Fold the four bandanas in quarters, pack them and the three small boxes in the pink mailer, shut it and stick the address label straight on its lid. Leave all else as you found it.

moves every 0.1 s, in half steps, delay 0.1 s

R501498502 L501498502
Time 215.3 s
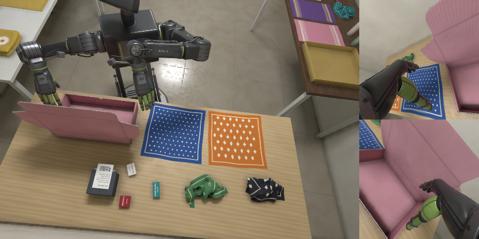C564 R378718376500600500531500405096t515488623i521606624m504606625r487607622l472604602e326718436 L477703371499600500469500595096t515512623i521394624m504394625r487393622l472396602e541669418

B500503498
B500512492
B501523484
B502534476
B502544470
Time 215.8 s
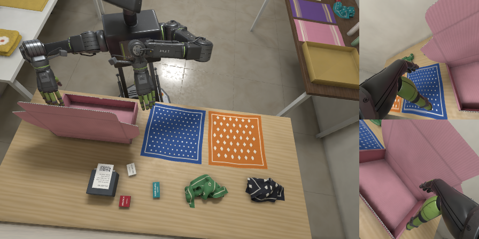C564 R381718381501600500528500404096t515488623i521606624m504606625r487607622l472604602e330718441 L479703372500600500472500596096t515512623i521394624m504394625r487393622l472396602e545669418

B502553464
B503559459
B504562457
B504564456
B504564456
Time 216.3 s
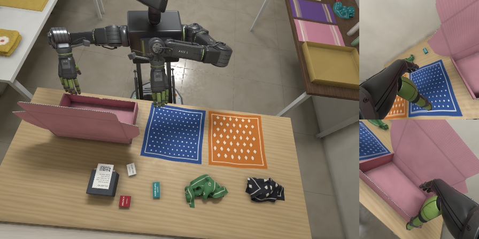C564 R401718401500600500512500401096t515488623i521606624m504606625r487607622l472604602e362718470 L497702376499600500489500599096t515512623i521394624m504394625r487393622l472396602e569669410

B504563456
R502498499 B503559459
B503552464
B502543471
B501534477
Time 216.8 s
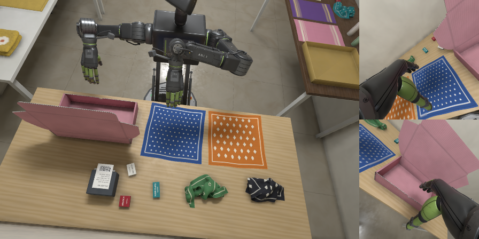C564 R421718416500600500497500400096t515488623i521606624m504606625r487607622l472604602e392718490 L512702377499600500503500600096t515512623i521394624m504394625r487393622l472396602e588669400

L497500499 B501523484
B501511491
hold
hold
hold
